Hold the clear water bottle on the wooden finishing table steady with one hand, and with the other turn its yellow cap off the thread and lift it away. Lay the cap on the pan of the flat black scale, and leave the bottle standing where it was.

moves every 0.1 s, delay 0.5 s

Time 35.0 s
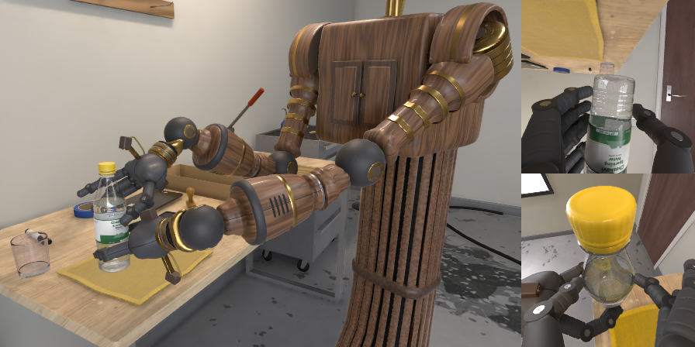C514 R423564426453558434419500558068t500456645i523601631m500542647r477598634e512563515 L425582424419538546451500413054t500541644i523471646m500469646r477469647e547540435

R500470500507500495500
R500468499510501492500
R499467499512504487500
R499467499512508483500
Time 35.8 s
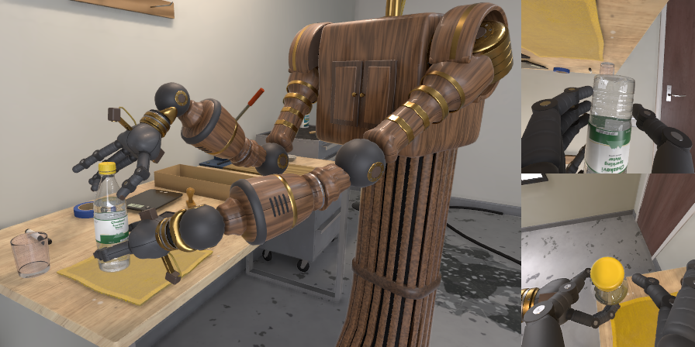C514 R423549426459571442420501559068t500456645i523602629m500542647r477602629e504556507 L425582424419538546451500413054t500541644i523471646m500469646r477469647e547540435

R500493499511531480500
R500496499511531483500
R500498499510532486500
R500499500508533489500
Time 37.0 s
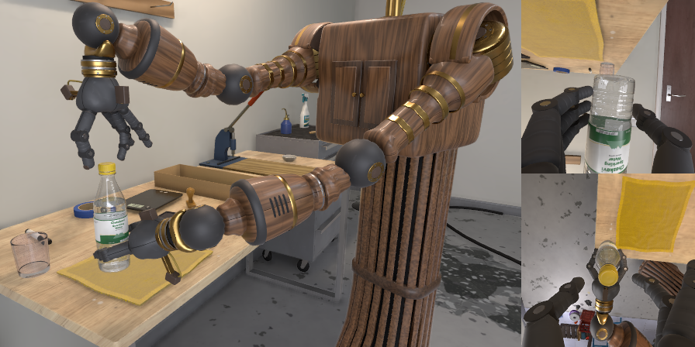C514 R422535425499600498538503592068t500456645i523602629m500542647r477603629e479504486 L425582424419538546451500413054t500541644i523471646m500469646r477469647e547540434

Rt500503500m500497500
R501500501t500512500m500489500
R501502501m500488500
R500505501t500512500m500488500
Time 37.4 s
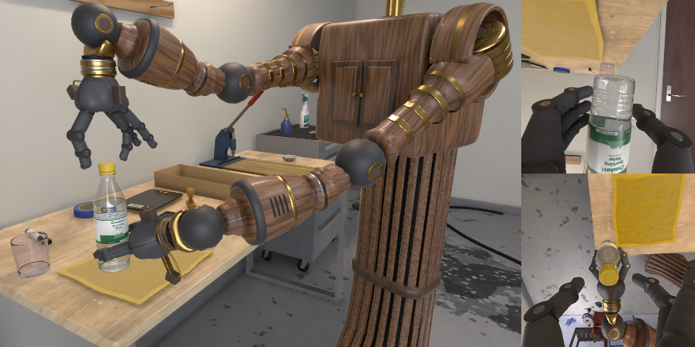C514 R422535425499600498548502588068t500456645i523602629m500542647r477603629e479503486 L425582424419538546451500413054t500541644i523471646m500469646r477469647e547540434

R500506501499500499500t500512500m500487500
R501505501t500512500m500487500
R501503501t500513500m500486500
Rt500512500m500493499
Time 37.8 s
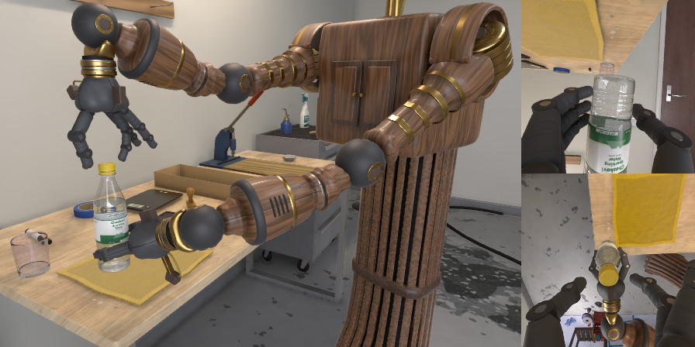C514 R422535425499600498548503588061t500460645i523602629m500539647r477603629e479503486 L425582424419538546451500413054t500541644i523471646m500469646r477469647e547540434

R501500500t500506497i500499501m500488495r500498501
Rt500513494i500495504m500474488r500494505
Rt500520490i500494505m500463481r500494505
Ri500494505m500466483r500494505
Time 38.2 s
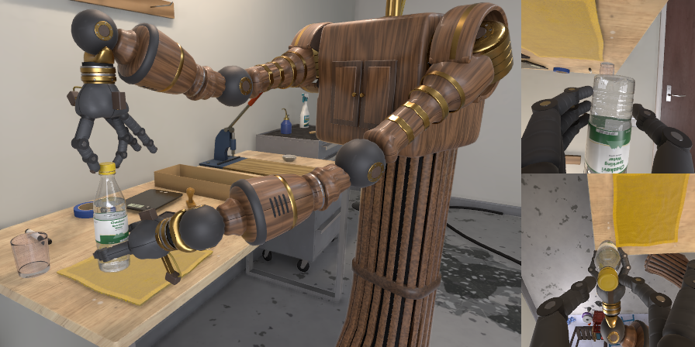C514 R422538425499600497548503588029t500475645i523602629m500522648r477603629e479504487 L425582424419538546451500413054t500541644i523471646m500469646r477469647e547540434

Rt500522491i500494505m500466483r500494505
R501499501i500494505r500493505
Ri500493505r500493504
Rr500493504
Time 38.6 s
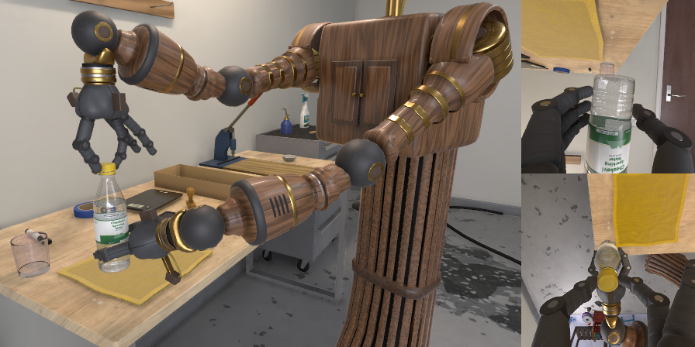C514 R422538425500600497548503588025t500477645i523600632m500520647r477599632e479505487 L425582424419538546451500413054t500541644i523471646m500470646r477469647e547540434

Rr500493504
Ri500498501r500493504
Ri500497501r500493504
R501499500500496500500
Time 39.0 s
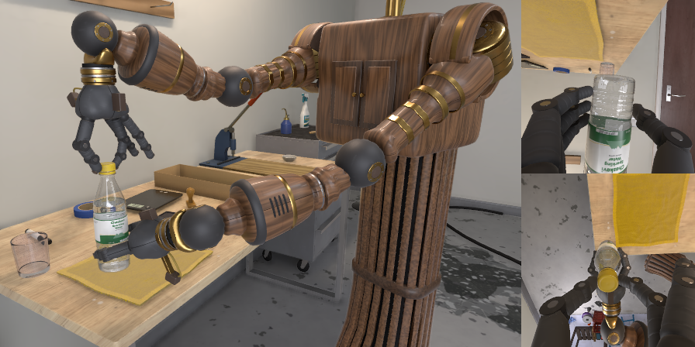C514 R422539425500600497548503588024t500478645i523593637m500520647r477591638e479505487 L425582424419538546451500413054t500541644i523471646m500470646r477469647e547540434

R501499500500490500500i500496502r500496502
R501499500500481501500i500494503
R500499501500472501500
R501499501499462501500i500495502
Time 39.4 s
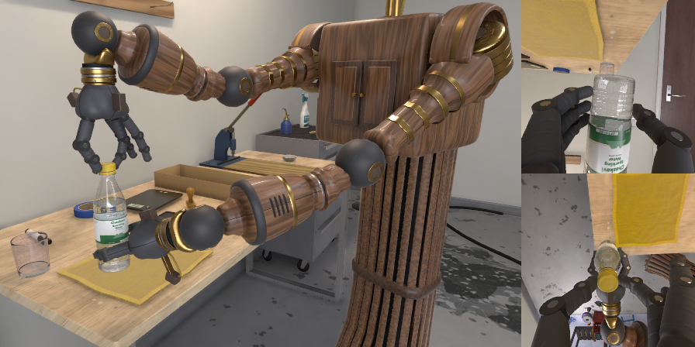C514 R422539425500600497548503588024t500478645i523588641m500520647r477583643e479505487 L425582424419538546451500413054t500541644i523471646m500470646r477469647e547540434

R501499501499454501500
R501499500500450502500
R501499500500449502500
R501499500500449501500
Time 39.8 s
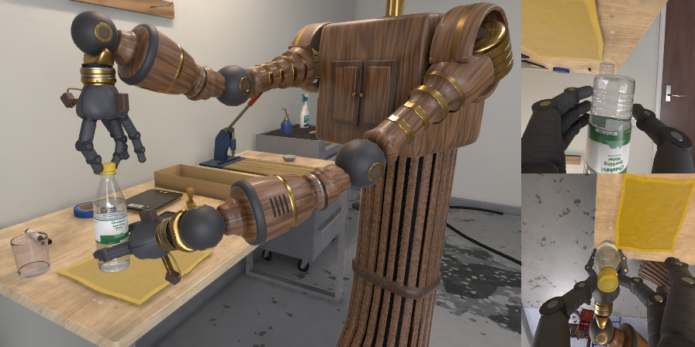C514 R422539425500600498528502596024t500478645i523582643m500520647r477578645e479504487 L425582424419538545451500413054t500541644i523471646m500469646r477469647e547540435

R501499501500450501500
R501499501499450501500
R501500501499449501500
R501500501500449502500
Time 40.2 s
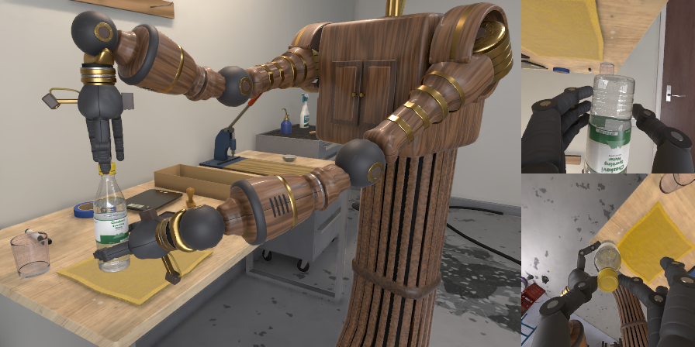C514 R422538425499600497460502592024t500478645i523578645m500520647r477578645e479505487 L425582424419538546451500413054t500541644i523471646m500470646r477469647e547540435

R501499500500450502500
R501499500500450501500
R501500501500450501500
R501500501500450501500 Li500505500m500506500r500508498
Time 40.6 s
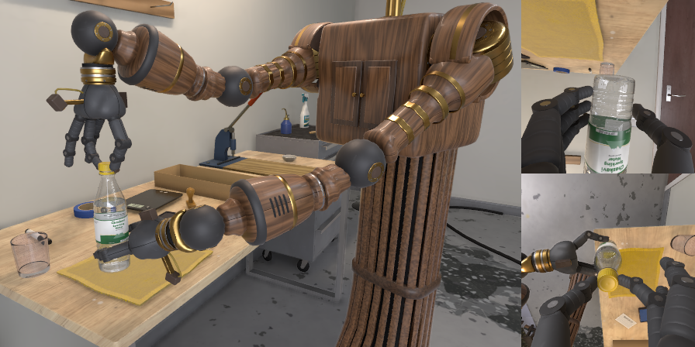C514 R422538425500600497407501538024t500478645i523578645m500520646r477578645e479505487 L425582424419538546451500413054t500541644i523471646m500470646r477469647e547540434

R501500501500450501500
R501499501500450501500
R501500501501449501500
R501500501501449502500
